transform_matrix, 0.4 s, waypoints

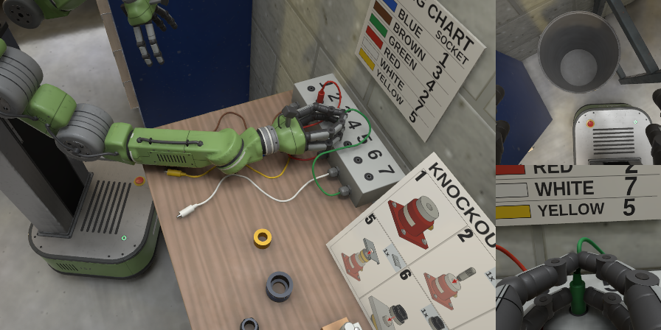R 795 -129 99, 92 40 3, 40 -92 -1, 0, tips 18 -5 146, 18 5 147, -18 11 146, -18 -13 146. L 328 188 8, 34 -1 -94, -6 -100 -1, 126, tips 18 74 147, 18 -74 147, -18 -74 147, -18 74 147. Camera 633 -720 777, -3 56 -83, 100 8 2
right matrix: -0.026 0.401 0.916 0.795 -0.025 -0.916 0.400 -0.129 0.999 -0.012 0.033 0.099; gripper: 0.000; thumb: 0.018 -0.005 0.146; index: 0.018 0.005 0.147; middle: -0.018 0.011 0.146; ring: -0.018 -0.013 0.146
left matrix: 0.938 -0.061 0.342 0.328 -0.060 -0.998 -0.013 0.188 0.342 -0.008 -0.940 0.008; gripper: 0.126; thumb: 0.018 0.074 0.147; index: 0.018 -0.074 0.147; middle: -0.018 -0.074 0.147; ring: -0.018 0.074 0.147

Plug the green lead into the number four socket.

right matrix: -0.027 0.401 0.916 0.793 -0.025 -0.916 0.400 -0.130 0.999 -0.012 0.035 0.098; gripper: 0.024; thumb: 0.019 -0.021 0.147; index: 0.018 0.021 0.147; middle: -0.018 0.021 0.147; ring: -0.018 -0.020 0.147
left matrix: 0.937 -0.062 0.343 0.328 -0.061 -0.998 -0.013 0.188 0.343 -0.008 -0.939 0.008
